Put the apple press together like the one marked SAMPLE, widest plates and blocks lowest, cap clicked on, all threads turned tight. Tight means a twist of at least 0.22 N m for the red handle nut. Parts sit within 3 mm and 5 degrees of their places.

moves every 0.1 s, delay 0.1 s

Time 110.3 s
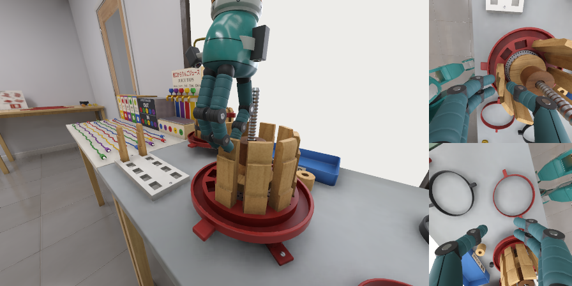C520 R564510273500600501412501452044t500469645i512530646m488530647e615453218 L506514304498600499565502576021t500519645i512481647m488482647e433452316 E527520

L473486527t500501500
L463498538
L458503543
L457504544500501500500
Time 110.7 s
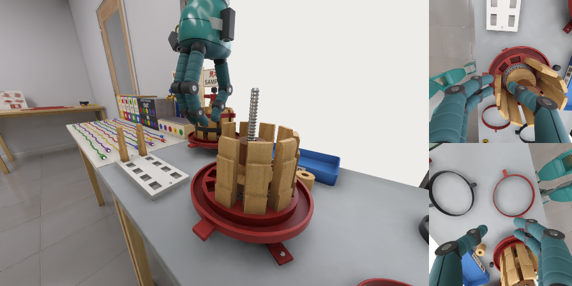C520 R564510273500600501412501452044t500469645i512530646m488530647e615453218 L496510315498600499565502576024t500521646i512480647m488480647e422451314 E527520

L457504543
L458504543e472500489
L458504544501500500500
L458504544
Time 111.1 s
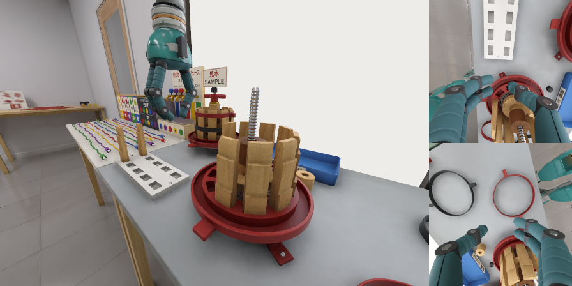C520 R564510273500600500412501452044t500469645i512530646m488530647e616453219 L475511337499600499566502575024t500521646i512480647m488480647e405453309 E527520

L458504543
L458504543
L458503543
L458503543501500499500
